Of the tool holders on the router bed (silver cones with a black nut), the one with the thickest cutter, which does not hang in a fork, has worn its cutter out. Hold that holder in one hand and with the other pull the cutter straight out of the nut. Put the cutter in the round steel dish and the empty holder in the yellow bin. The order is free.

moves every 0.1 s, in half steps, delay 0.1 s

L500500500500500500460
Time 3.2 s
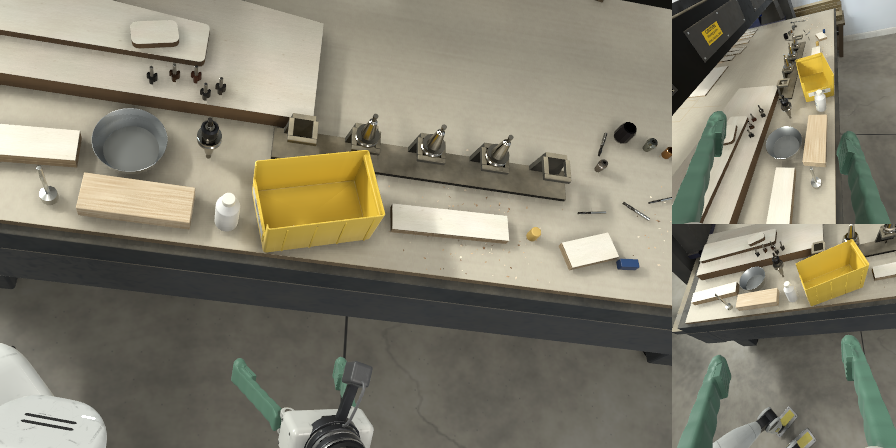C563 R529738309479570568598519511124e603701216 L399743412587542525507541409124e317725317

L507504502500498500460
L515510506497496500460
L531520511494492502460
L548534516491488502500
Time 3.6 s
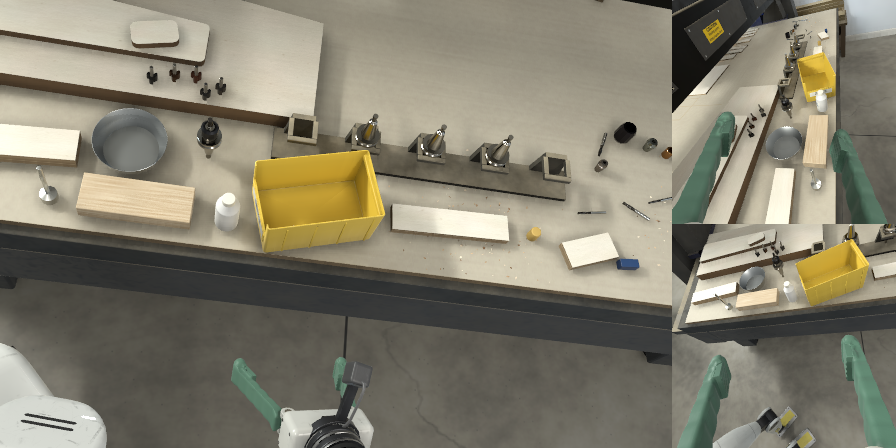C563 R529738309479570568598519511124e603701216 L401745413587542526509539408101e317726318

L566546522490482503500
L578554528488478504500e509534537
L585558527485478504500e513528548
L586558529485476504500e515518557
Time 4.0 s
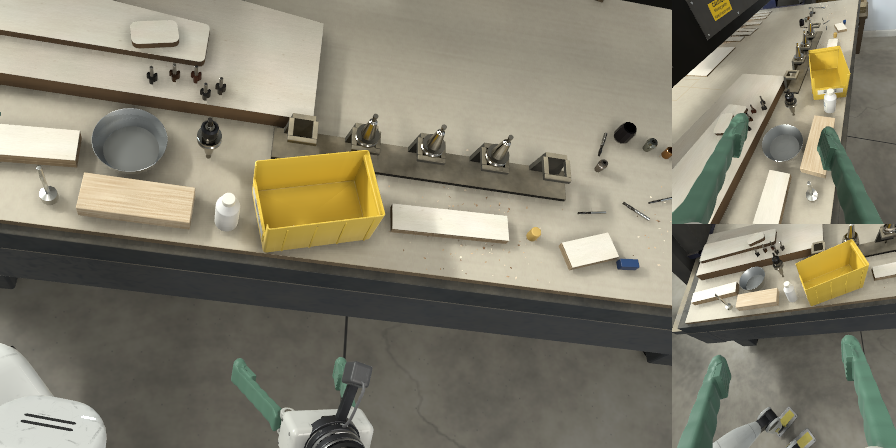C563 R529738309479570568598519511124e603701217 L418757418581548534521530407080e320733326

L586558529485476504500e518510565
L586558529487476503500e523502574
L585562527485476504500e529500582
L586558529485476504500
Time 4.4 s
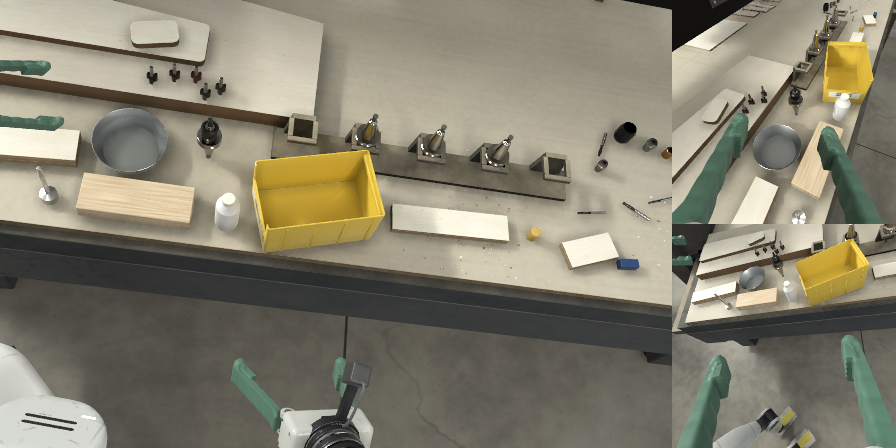C563 R529738309479570568598519511124e603701216 L437769424573554542536521409080e325734342

L586562529485476504500
L586560529487476506500
L585560527487476506500
L585560527485476504500
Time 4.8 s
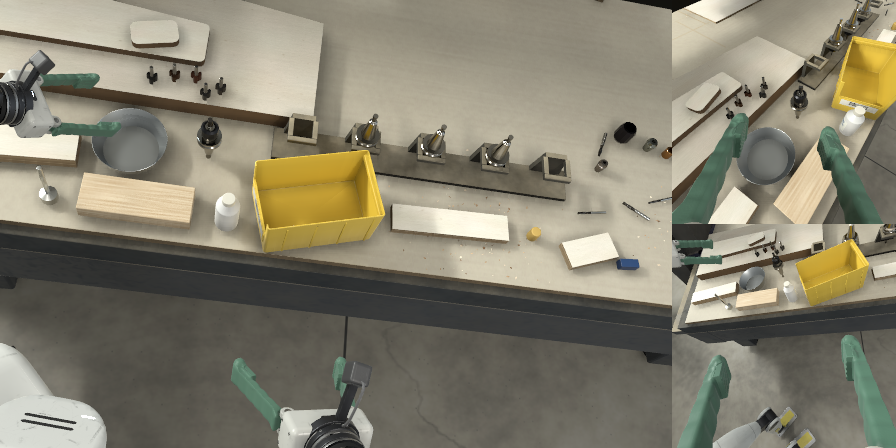C563 R529738309479570568598519511124e603701217 L455782431564561547551513415080e336726365

L584560528485476504500
L581560528488476504500
L582558527488478504500
L584560525485478504500
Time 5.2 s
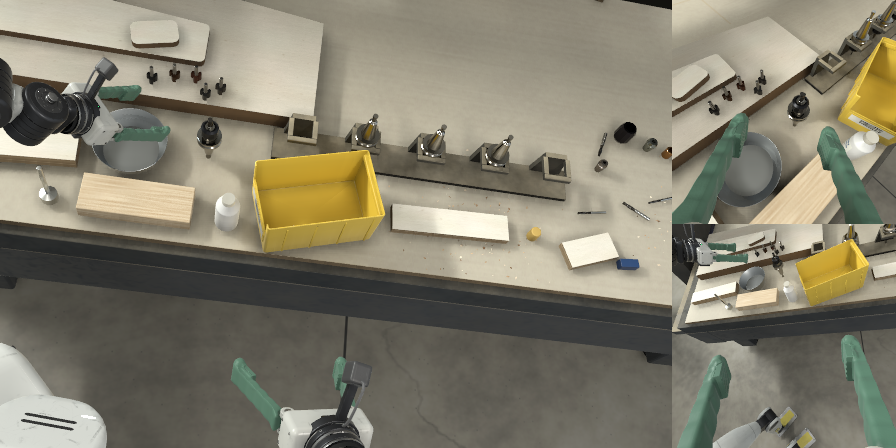C563 R529738309479570568598519511124e603701217 L471793436555567550563507422080e352719382

L581556525485478504500e631488569
L573550521488480504500e616498553
L555540515491484502500e594496535
L536524510494490502500e565498520
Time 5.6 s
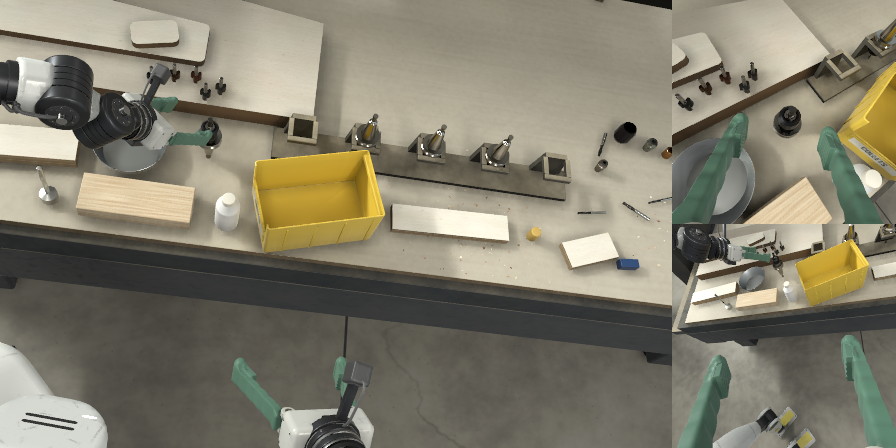C563 R529739309479570568598519511124e603701217 L488806441545573551574500433080e384715399

L519512505e536500510
L506506501498498501500
L501500502
hold
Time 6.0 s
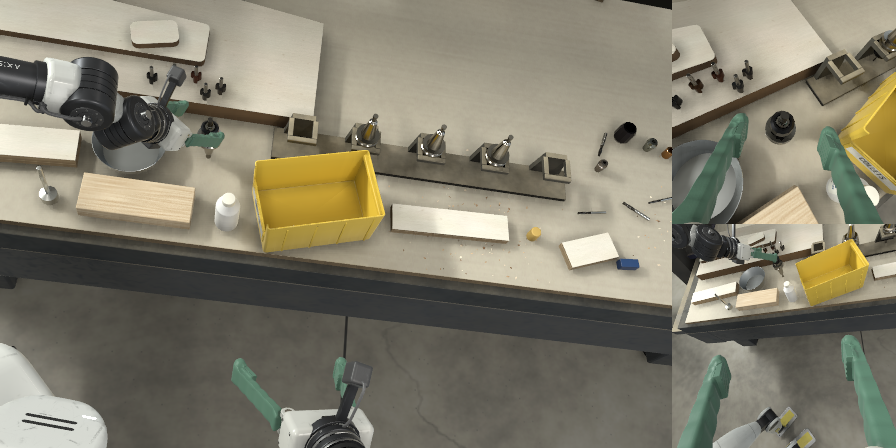C563 R529738309479570568598519511124e603701216 L491807442543574551576500435080e389715400

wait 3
L498500501
hold
L498500501
hold
hold
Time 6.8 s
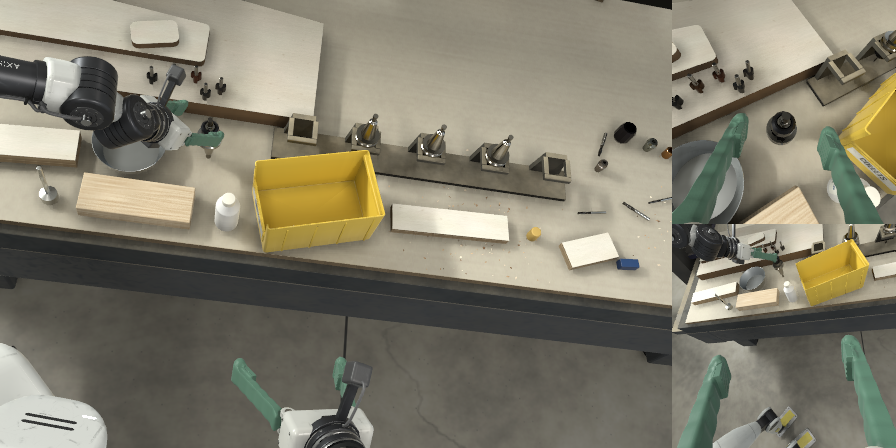C563 R529738309479570568598519511124e603701216 L491807442543574551576500435080e388715400

L501510502500500500494
L502522503
L508542507
L510556510
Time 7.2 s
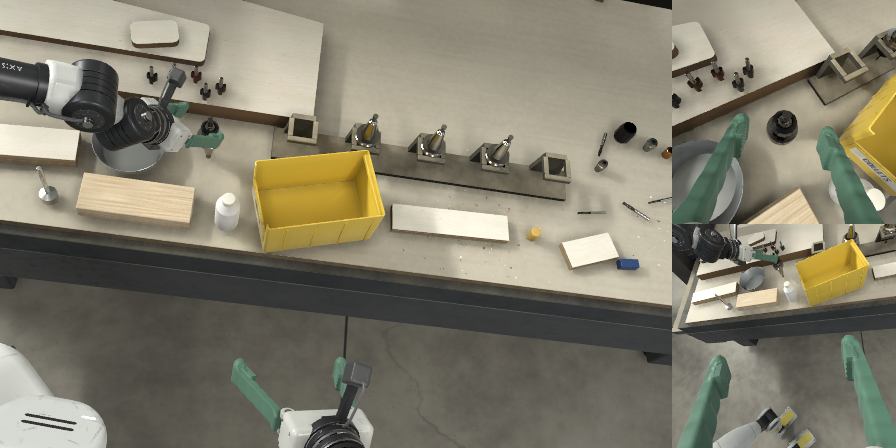C563 R529738309479570568598519511124e603701216 L491812443543575551576500435074e390717401

L511566511
L513566513
L514558514
L512546516e531518504
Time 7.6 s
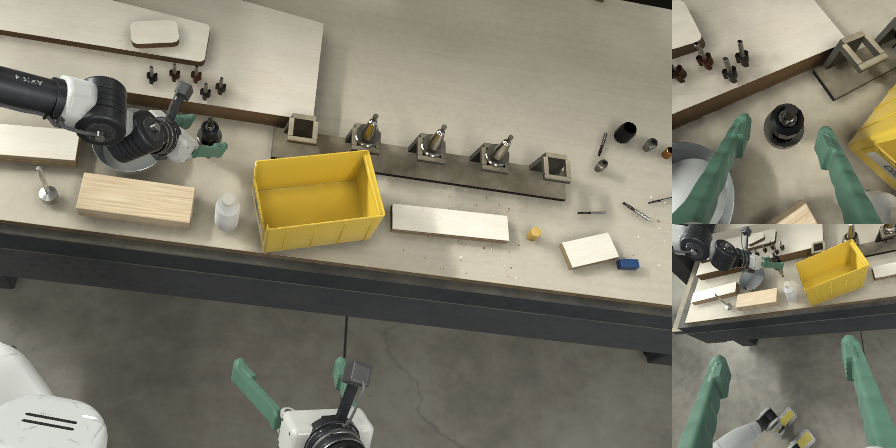C563 R529738309479570568598519511124e603701217 L494824446543575551576500435074e396722402

L511534514
L513526513
L507520509
L505510506
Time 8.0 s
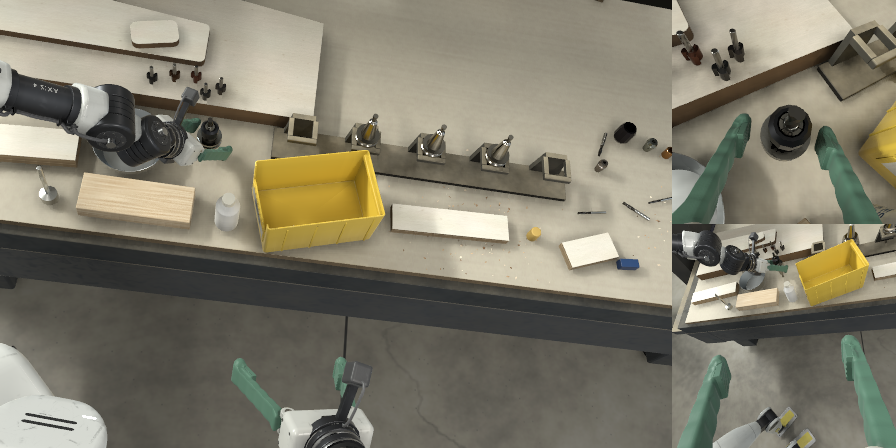C563 R529738309479570568598519511124e603701217 L496832448543575551576500435074e402725402

L502504503
hold
hold
L500500500500500500465
hold
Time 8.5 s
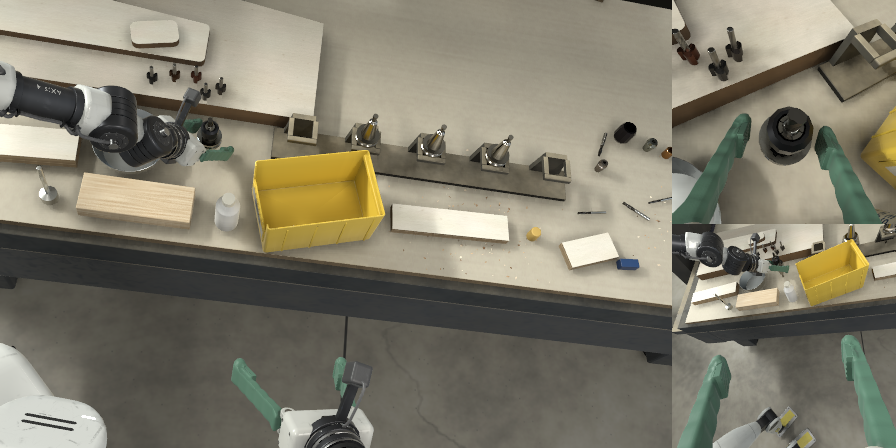C563 R529738309479570568598519511124e603701216 L497832449543574551576500435074e403726402

hold
hold
hold
hold
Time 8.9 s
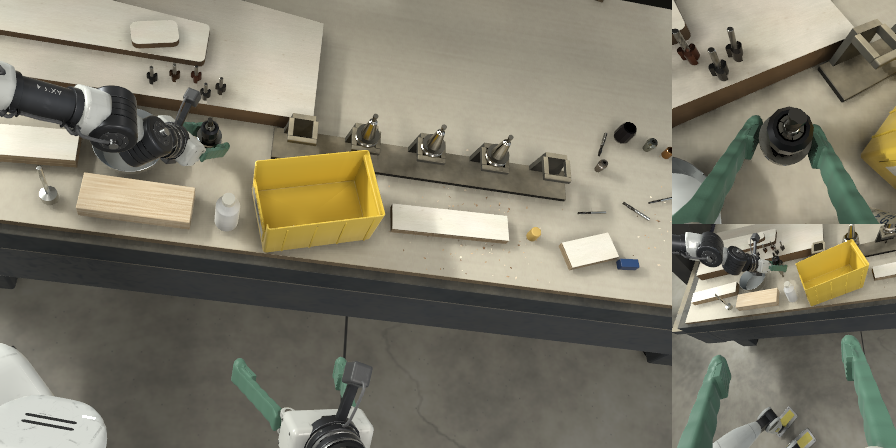C563 R529738309479570568598519511124e603701216 L497832449543574551576500435044e403726402

hold
hold
L500500500500500500494
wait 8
R502502509500500500460e500498500 L502490499
R505504522502500499460e500496503 L502480499
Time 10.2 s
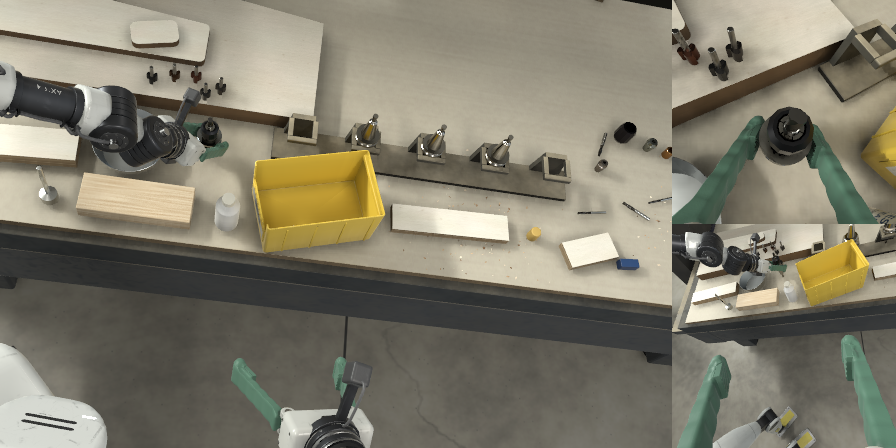C563 R529739310479570568598519511124e603701217 L497832449543575551576500435043e403726402

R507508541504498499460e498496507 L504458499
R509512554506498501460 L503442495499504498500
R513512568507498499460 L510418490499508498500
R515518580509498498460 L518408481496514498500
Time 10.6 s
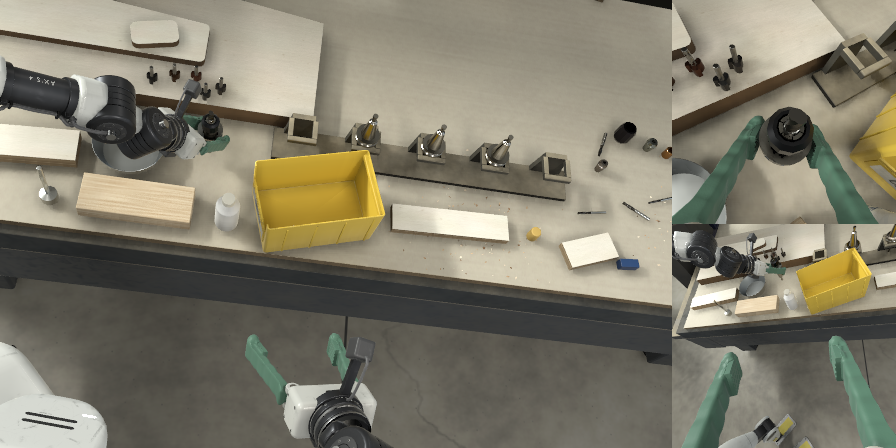C563 R531741321478568570597518513085e602703221 L498821448545575549574499433043e398721402

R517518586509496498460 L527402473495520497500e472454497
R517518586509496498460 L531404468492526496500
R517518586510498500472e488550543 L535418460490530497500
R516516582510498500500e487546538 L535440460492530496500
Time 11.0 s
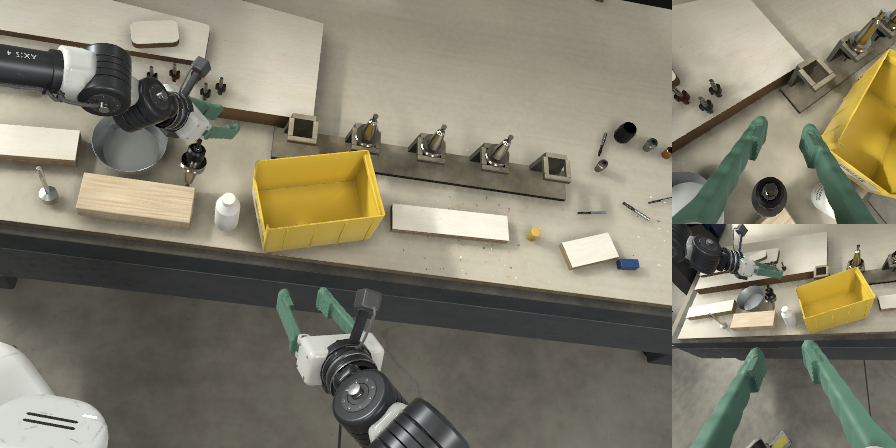C563 R534745339476564573597517517028e600712230 L504801441555575537561494421038e393713401

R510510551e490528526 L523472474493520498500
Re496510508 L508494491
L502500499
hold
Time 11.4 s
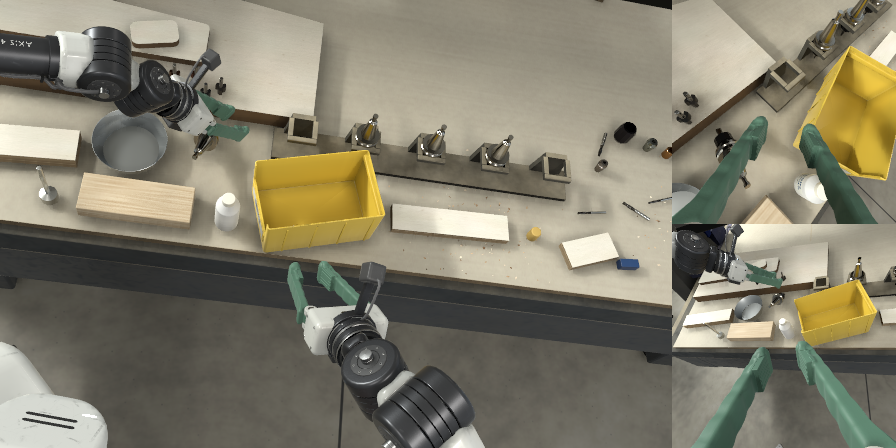C563 R536746346476563574597516518028e599716234 L507798438558576529554491416038e393711401

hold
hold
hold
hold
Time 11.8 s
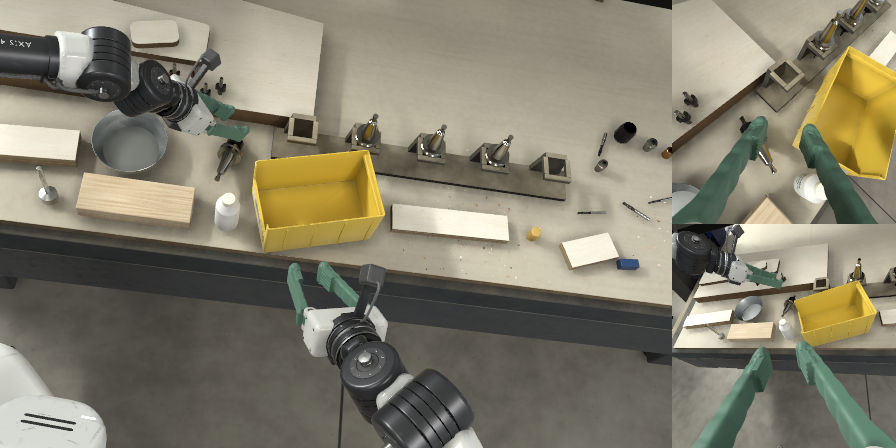C563 R536746346476562574597516518028e599716233 L507798438559576529554491416038e393711401

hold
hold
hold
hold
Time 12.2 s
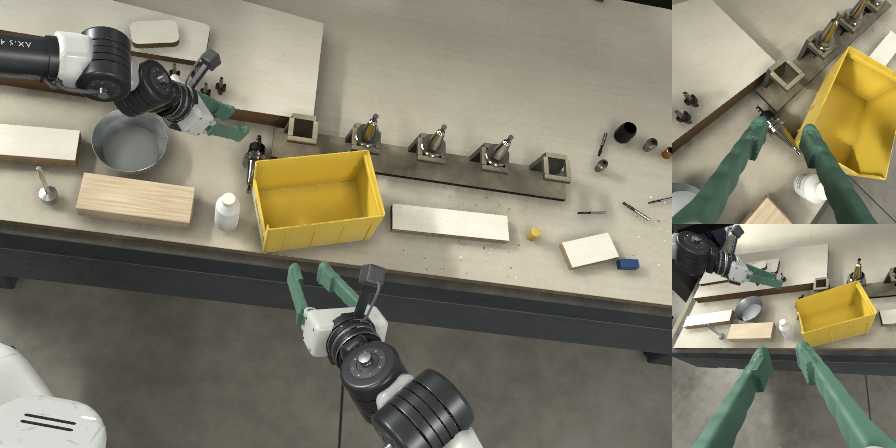C563 R536746346476562574597516518028e599716233 L507798438559576529554491416038e393711401

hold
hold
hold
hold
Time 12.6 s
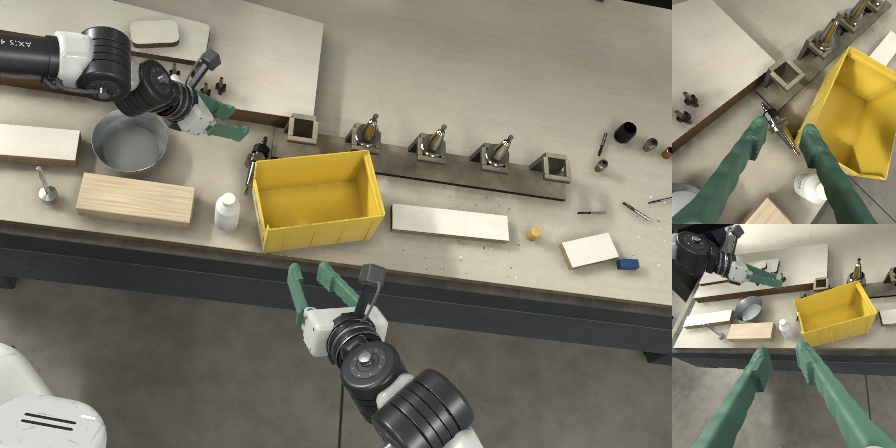C563 R536746346476562574597516518028e599716233 L507798438559576529554491416038e393711401

L501502502498498501526
L502504503495494504500
L505508503492488506500
L508512507489482509500
L509518508484478512500
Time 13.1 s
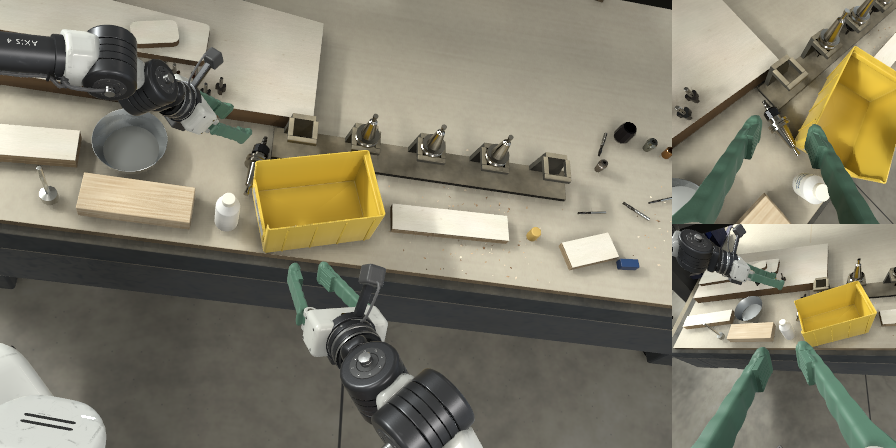C563 R536746346476562574597516518028e599716233 L508799439554579530559489420063e398710402

L510520510482476516500
L511522511482474516500
L511522511482472516500
L510524510482472516500
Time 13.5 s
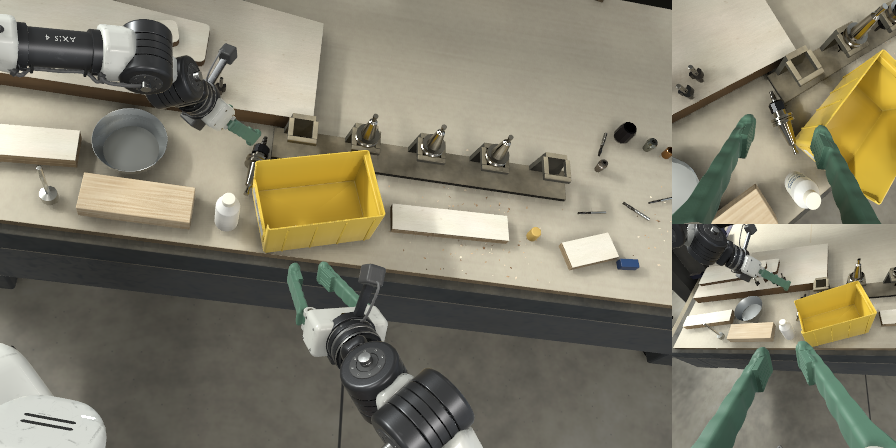C563 R536746346476562574597516518028e599716233 L510803441540587527574487434064e413709403

L513524510481472515500
L519532511481472515500
L521538511482474516500
L523542510482476516500e608514476
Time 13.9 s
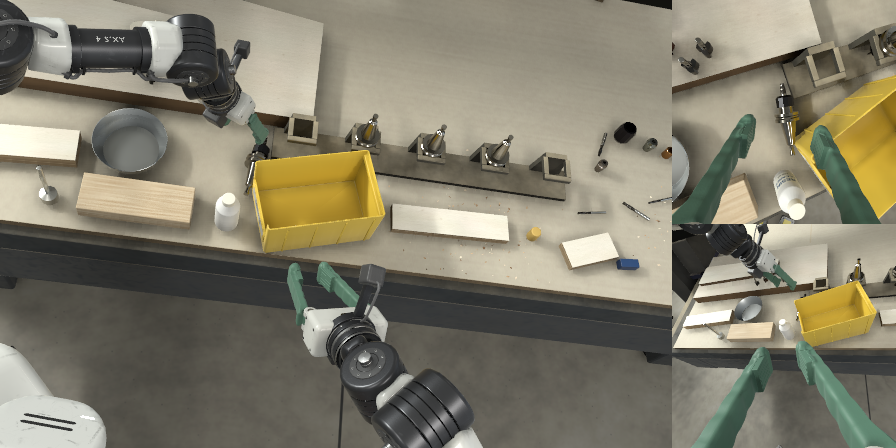C563 R536746346476562574597516518028e599716233 L513810443525595521587487453064e433711401

L523540510484476515500e610518469
L523534510487478513500e603526462
L519532508490482510500
L516526508492486509500
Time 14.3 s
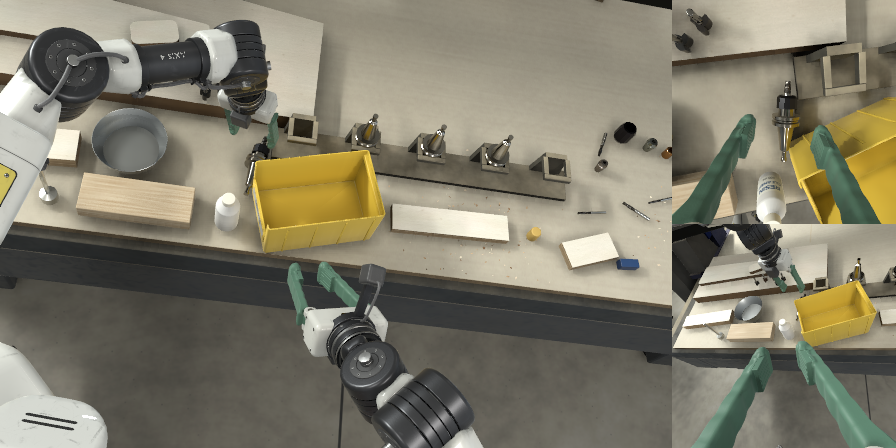C563 R536746346476562574597516518028e599716233 L518818445513598512595492469064e455716394

L511522504493490508500
L511512504498492504500
hold
L500502500500498500500
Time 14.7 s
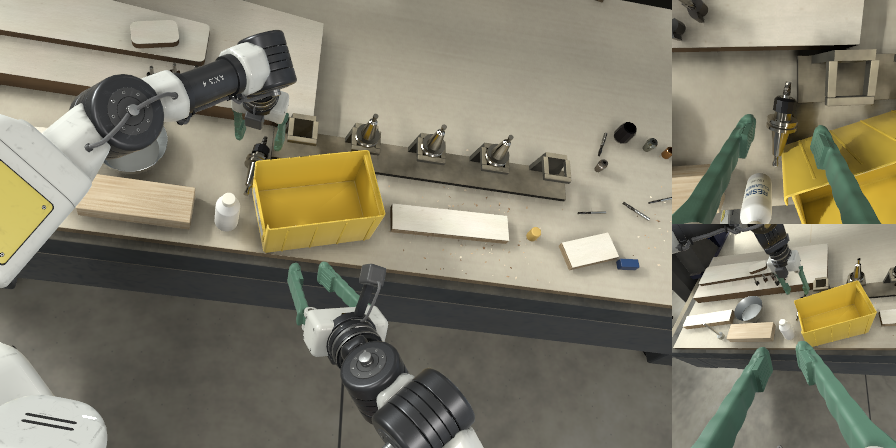C563 R536746346476562574597516518028e599716233 L521821446508599509597495476064e466722387

L498500501
hold
hold
L502510499
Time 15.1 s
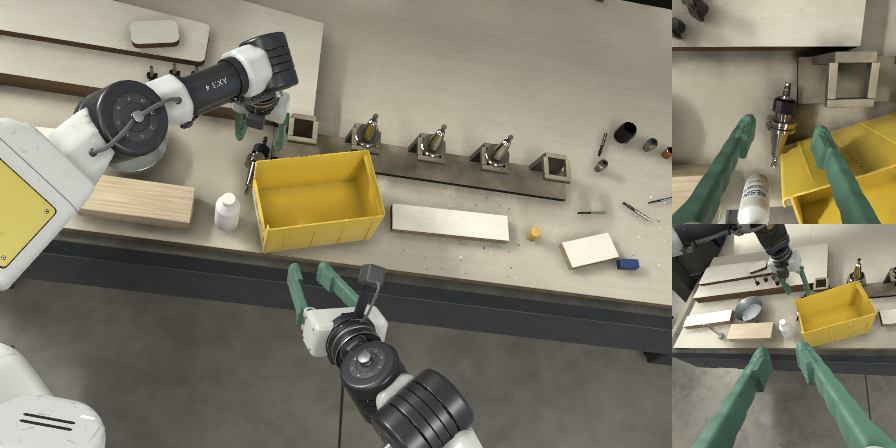C563 R536746346476562574597516518028e599716233 L521822446508599509597494477064e467723387

L502522499
L502538496
L503550498
L503558495
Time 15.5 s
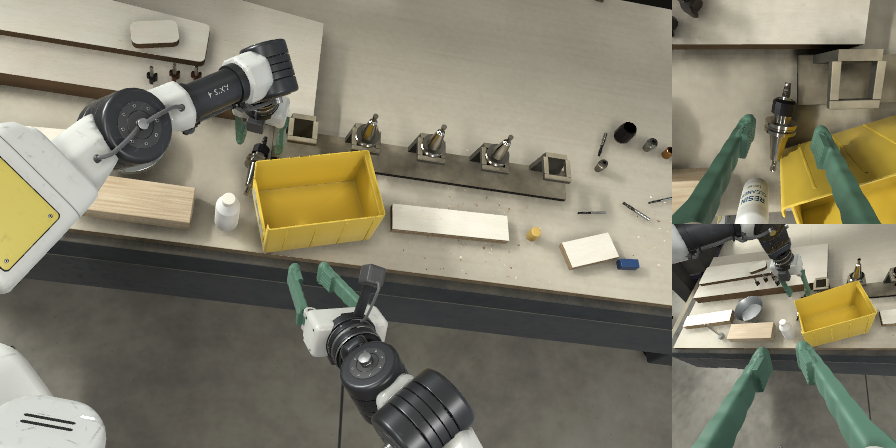C563 R536746346476562574597516518028e599716233 L521828445508599509597495477064e469729384

L503554495
R500500500 L502546499
L502540499
L500534497
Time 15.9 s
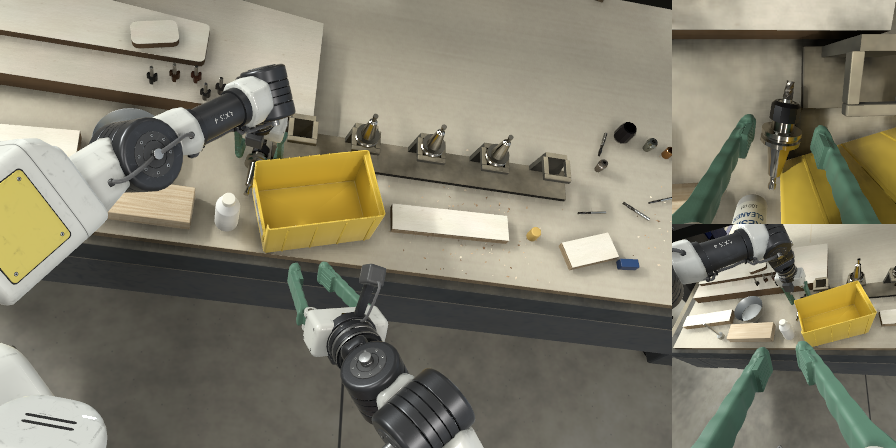C563 R536746346476562574597516518028e599716233 L521838444507599509597495477064e473738379

L500530497
L500524500
L500516500
hold
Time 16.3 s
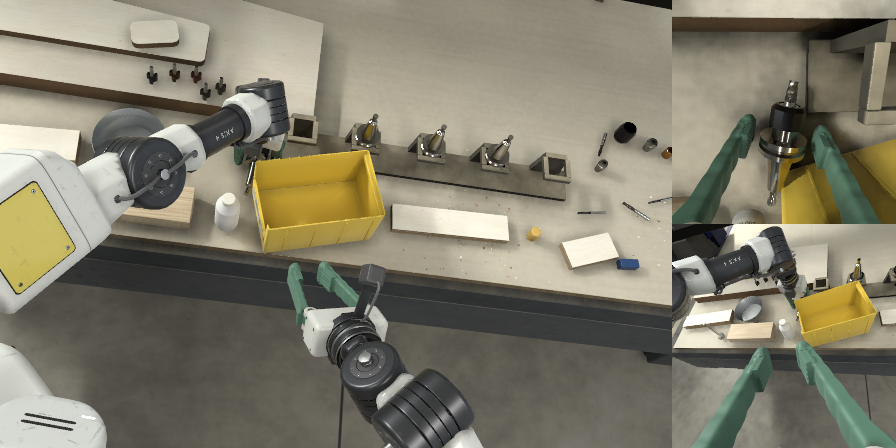C563 R536746346476562574597516518028e599716233 L521844444508599509597495477064e473742378

L501502502
hold
L500500500501500502475
hold
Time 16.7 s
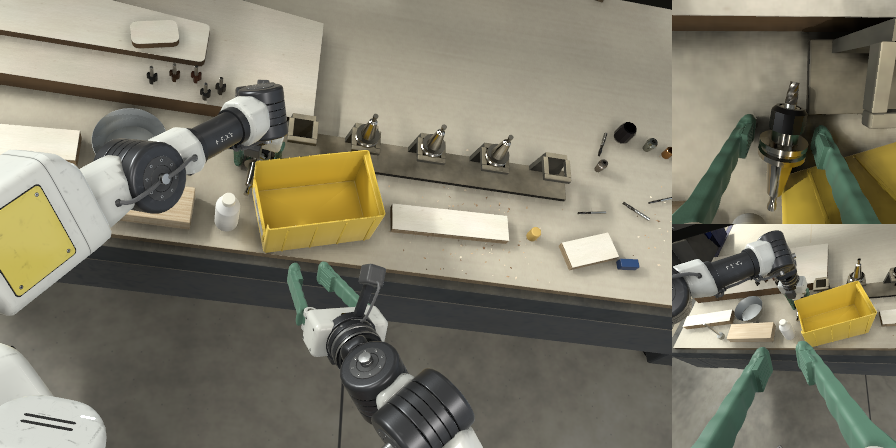C563 R536746346476562574597516518028e599716233 L521845444508599509597495477064e473742377

L500500500500500500500
L500500500
hold
hold
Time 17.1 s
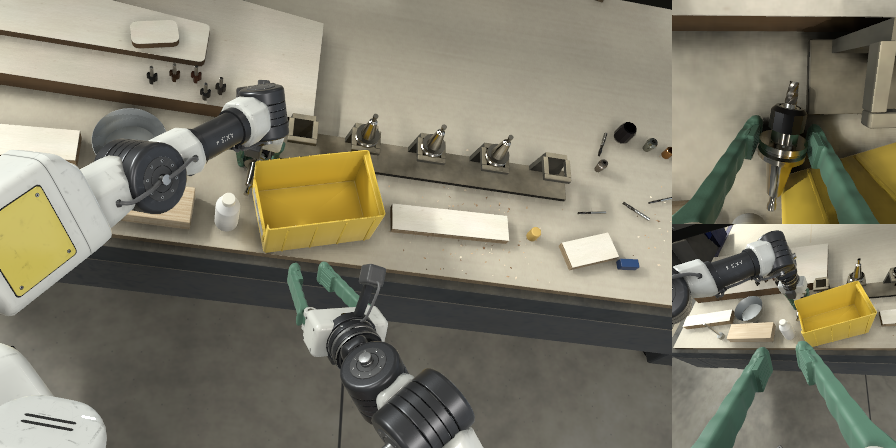C563 R536746346476562574597516518028e599716233 L521845444507599509597495477044e473742377

hold
L500500500500500500493
L500500500500500500504
hold
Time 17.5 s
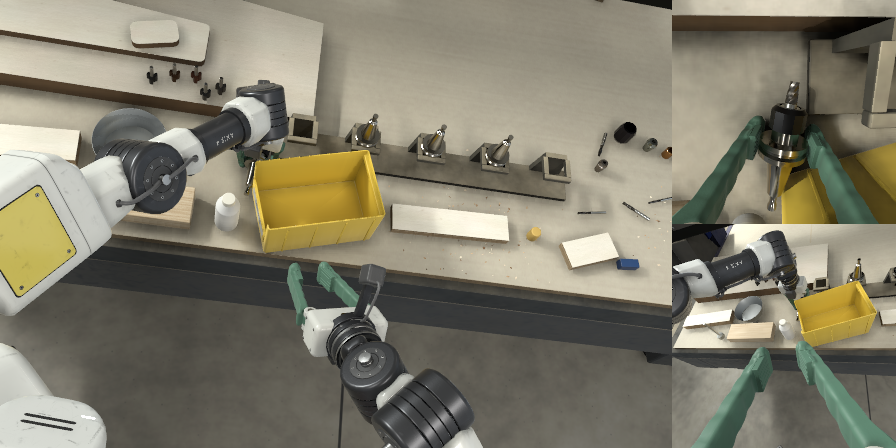C563 R536746346476562574597516518028e599716233 L521845444507599509597495477044e473742377

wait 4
R501502504 L498492501
R505504509500502503500 L497484502
R507506515501504507500 L494466505
R509506521500506510500 L490454503499502498500
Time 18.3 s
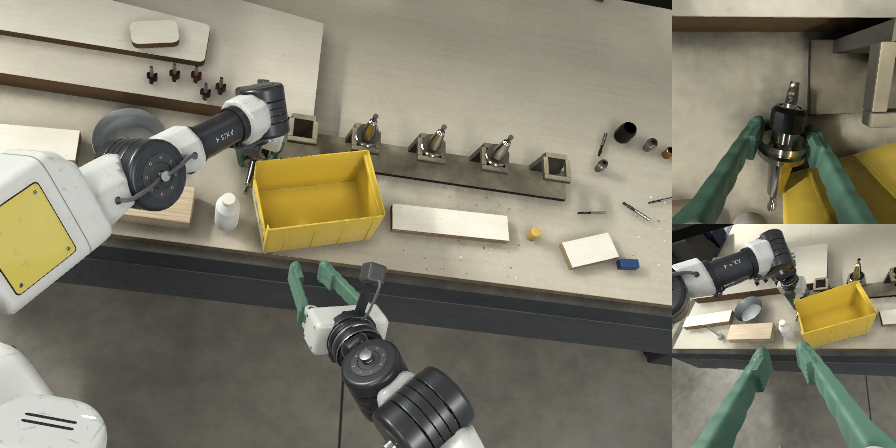C563 R536747347476562575597518517028e599718234 L521843444507599509597495477044e472739379

R509506524499506508500 L490442500500504497500
R507506522501506507500 L492442496502506496500
R506508521501504507500 L495440497501506494500e436456548
R509508521502506509500 L493438495501508492500e428470544
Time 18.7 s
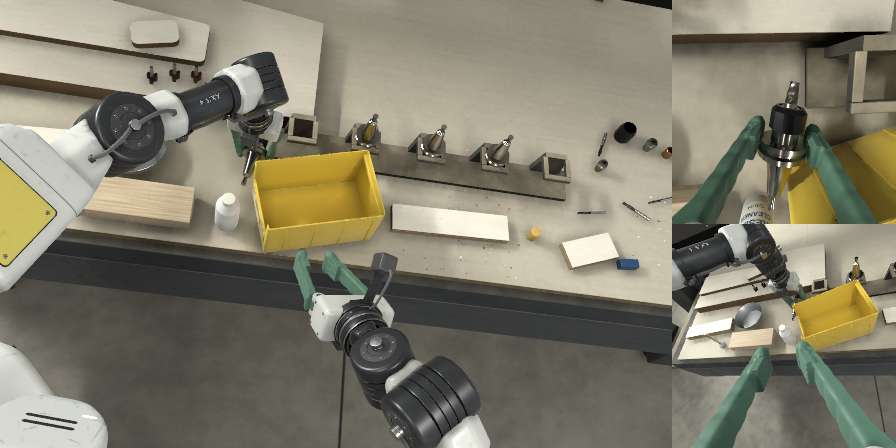C563 R538748352475561575596524513028e598720235 L519832445510599511596493473044e460728390

R513510526500508510500 L497424492503512488500e410470548
R512510531500508513500 L498414488503518485500
R512510534500508513500 L501418482504520482500
R515512534502508512500 L507428474504522479500
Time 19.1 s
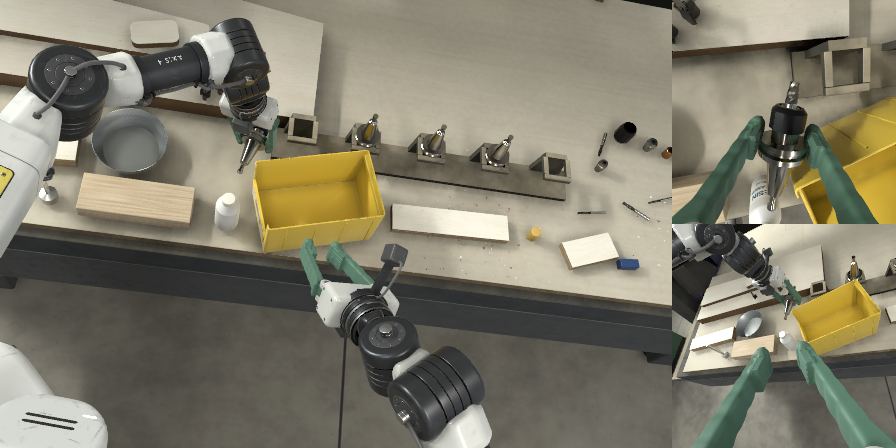C563 R541750359474559577594532508028e597724238 L519817443520597512592486463044e440721399

R516512536500508513500 L515444468505526478500
R517512538501510514500 L521462463505528478500
R516512536501510514500 L525472460507526477500
R514512537500510513500 L525474457506526475500
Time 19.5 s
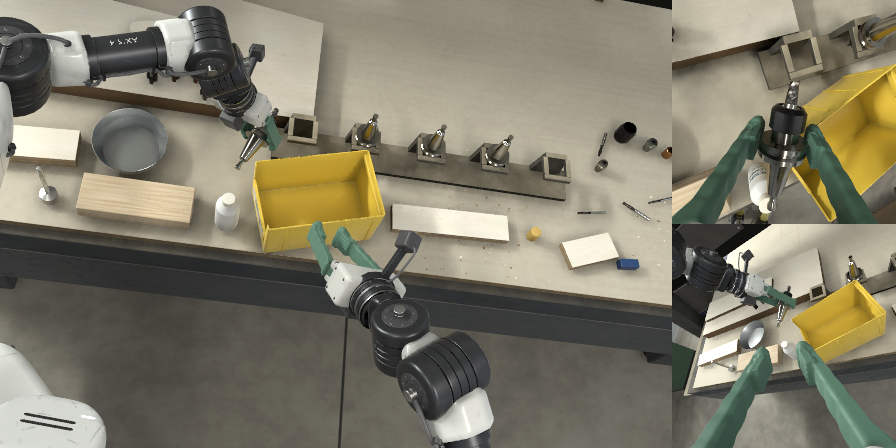C563 R544753367473556578591541502028e594729241 L522806436537592512580474446044e424720403

R516510536502510512500 L524474456506528475500
R516512536503510513500 L525474457506528475500
R516512536501508514500 L525474457506528475500
R516510536500508513500 L526476456507528477500
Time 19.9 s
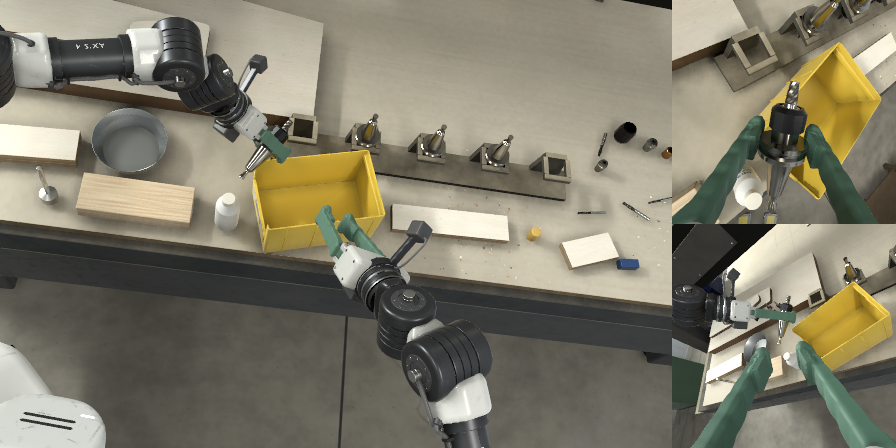C563 R547756375473553580586550496028e592732245 L528801427555583507562465430044e413723403

R516512536500510513500 L525476457509528475500
R514514537501510514500 L524474456507526477500
R514514537500510513500 L522472457506526475500
R510516538500508510500 L522474457507528474500
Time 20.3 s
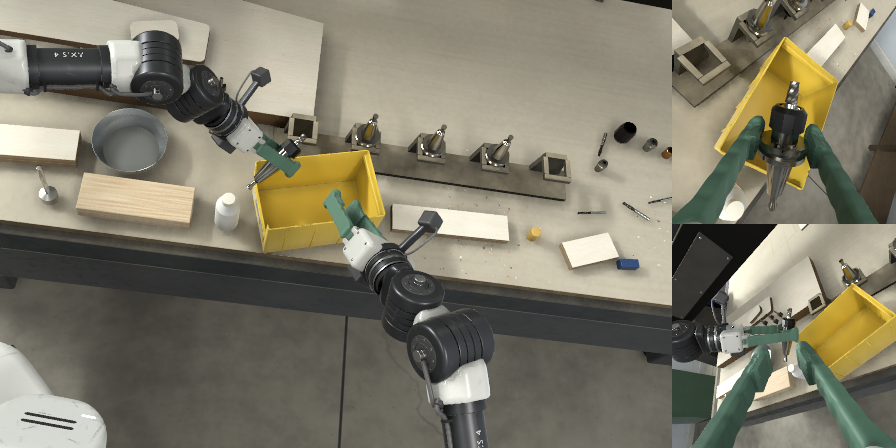C563 R550758382473551582581558491028e590734248 L532797419568573501543461419044e408725403

R505522542502506509500 L523474459509528475500
R498530545501504507500 L522474460507526477500
R493534549501504504500 L520476464507522479500
R488538550 L515484470505518483500
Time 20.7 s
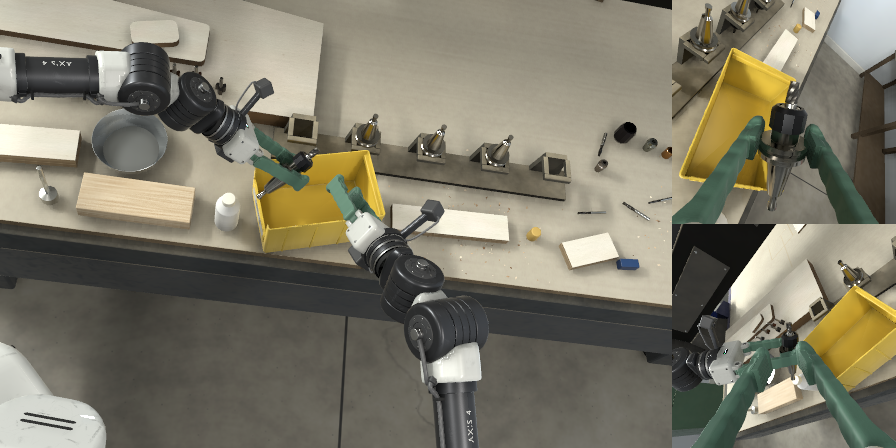C563 R551764392472549583576564488028e583738256 L538791409580559488516461410044e403729402

R486536544 L511486479503514488500e500502500
R487530536 L504490486502508493500e501496502
R491522525 L502494493500504497500
R494512515
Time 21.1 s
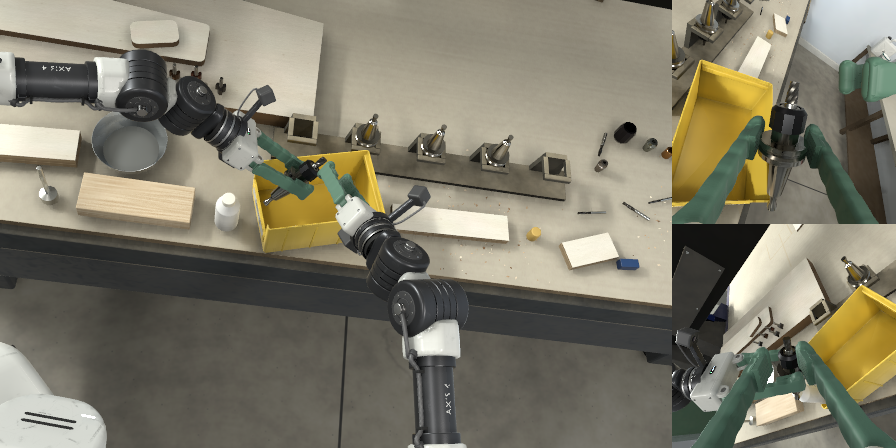C563 R549771401473549583576564488028e577739263 L540789406583553483505462408044e403729402

hold
hold
R499500498
hold
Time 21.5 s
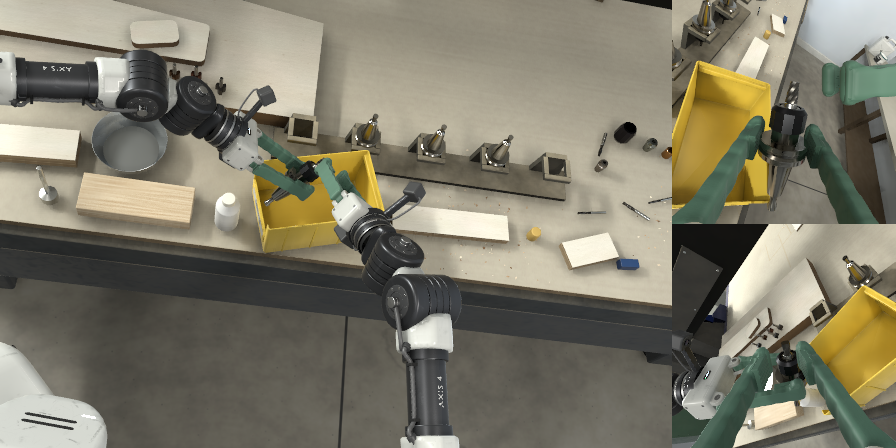C563 R548772403473548583576564487028e576739263 L540789405583553482505462408044e404729402

R498502501 L498496501500500500490
R496506508
R494510515
R491514525500500497500 L499498498
R492518532
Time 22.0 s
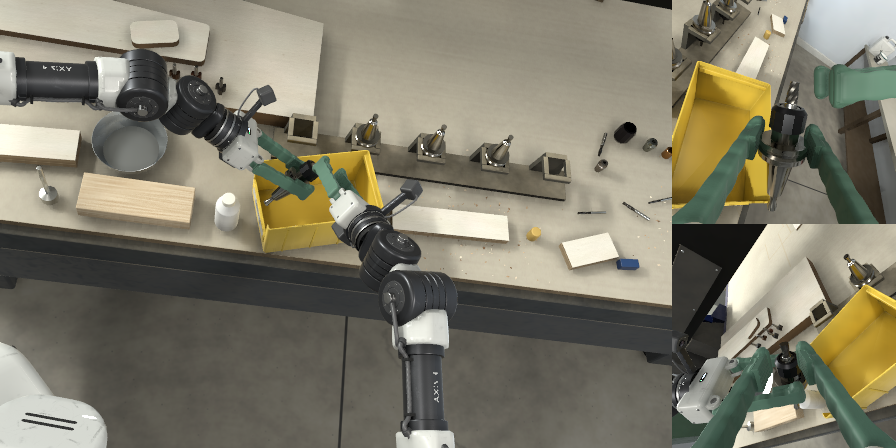C563 R547775406473549583576563488028e573739266 L540789405583553482505462408044e403729402

R489518531
R491514525
R495508517
R499504508
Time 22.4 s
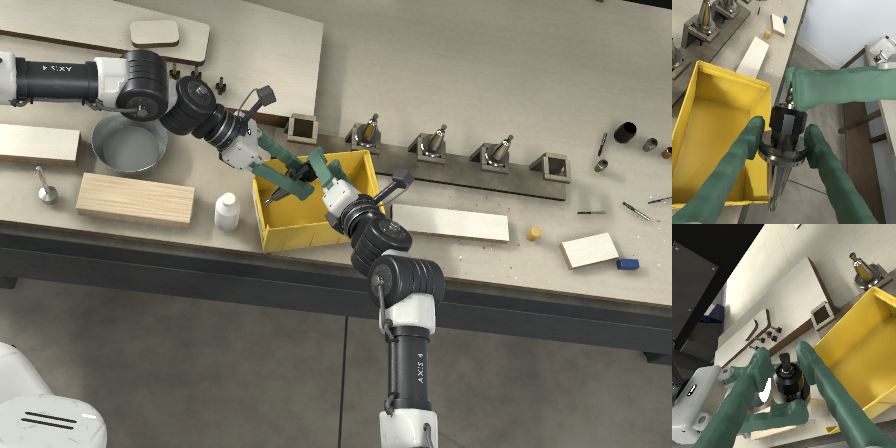C563 R546778412473549583577563488028e567739271 L540789405583553482505462408044e404729402

R500502503
hold
hold
R499500498500500500472
hold
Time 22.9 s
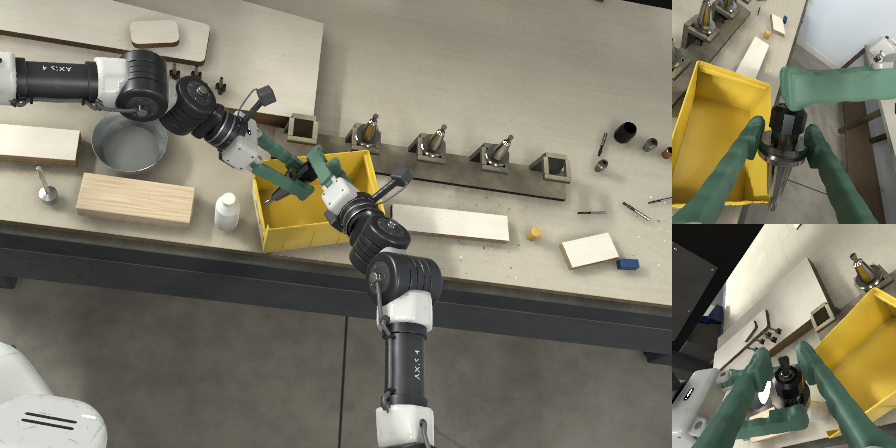C563 R545778412474549583577563487028e567739272 L540789405583553482505462408044e403729402

hold
hold
hold
hold
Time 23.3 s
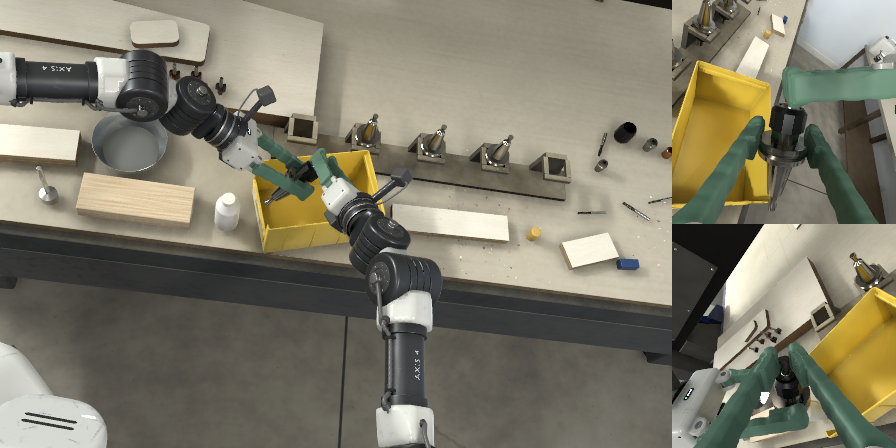C563 R545778412474549583577563487010e567739272 L540789405583553482505462408044e404729402

hold
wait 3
R501496502
R504492502
R509488505
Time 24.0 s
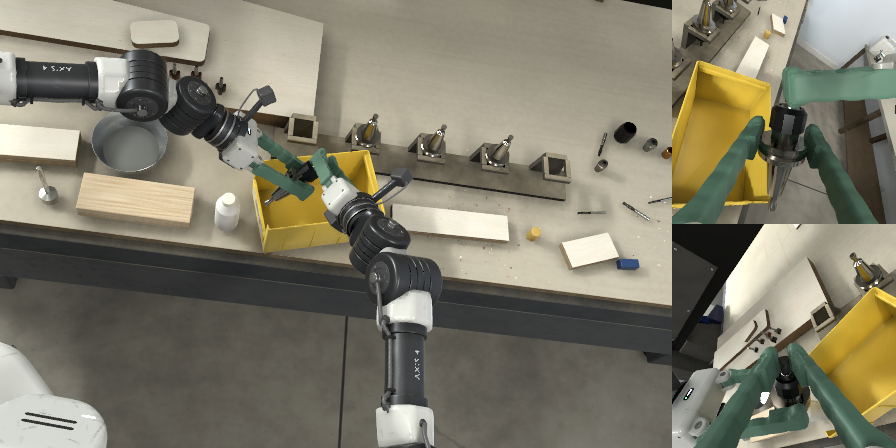C563 R546778412473549583577563487009e567738272 L540789405583553482505462408044e404729402

R515482506
R521478507
R525474509
R529472510
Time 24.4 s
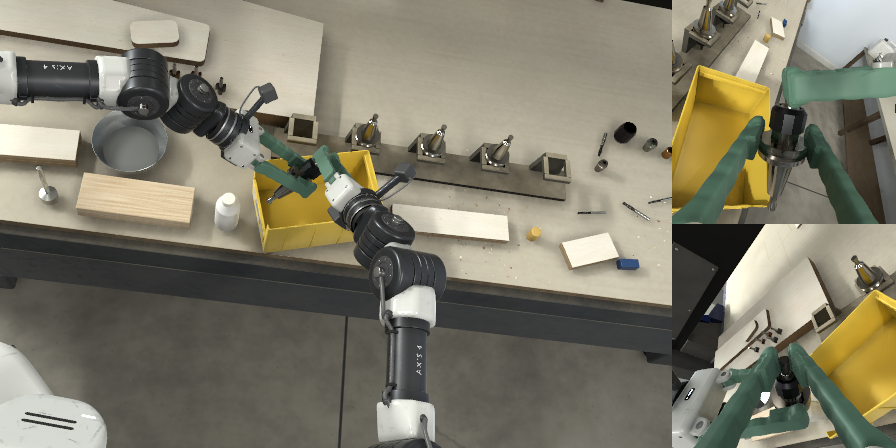C563 R546777413473549583577563488009e566736273 L541787406584552483505462408044e404729402

R513482507
R508488507
R505492503
R504494502
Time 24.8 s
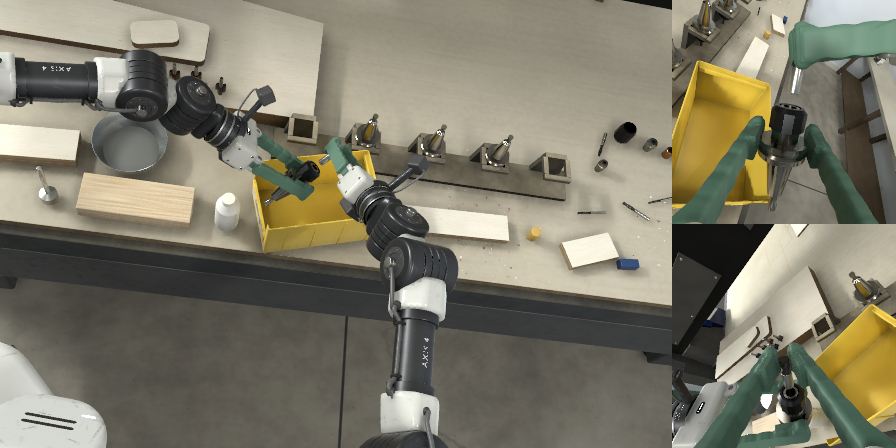C563 R551772415473549583577563488009e565732275 L540789405583553482505462408044e403729402

hold
hold
R499500498
R500498497 L500498500501500502504
R503494490497502500500 L502500503502498503500
